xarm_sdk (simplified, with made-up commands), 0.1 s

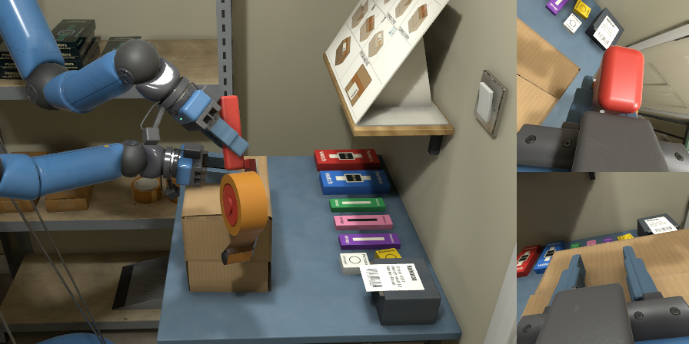R 575 33 214, 99 -2 -14, -2 -100 0, 50. L 576 -115 354, 72 -10 -69, 34 -82 47, 26. Base. Camera 569 -975 834, 5 85 -53, 100 -5 1
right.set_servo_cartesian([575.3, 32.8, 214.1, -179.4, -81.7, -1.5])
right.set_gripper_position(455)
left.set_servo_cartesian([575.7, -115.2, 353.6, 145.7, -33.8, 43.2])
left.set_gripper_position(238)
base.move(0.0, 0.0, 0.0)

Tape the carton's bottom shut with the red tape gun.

right.set_servo_cartesian([574.5, 30.6, 207.1, -179.9, -80.7, -1.2])
right.set_gripper_position(454)
left.set_servo_cartesian([569.7, -159.0, 361.8, 160.1, -41.9, 24.5])
left.set_gripper_position(0)
base.move(0.1, -0.1, 0.0)
